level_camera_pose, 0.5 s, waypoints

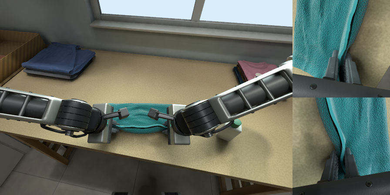R 71 439 223, -22 92 34, 1 -34 94, 13. L -111 441 228, 22 92 33, -1 34 -94, 11. Base. Head 0 50. Camera 461, 0 77 64, 100 0 0
R518610306478592534501466594013 L472610307522592533499534406011 B500500500 E500500

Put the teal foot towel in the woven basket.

R518610306479592534501466594006 L472611307522592533499534406008
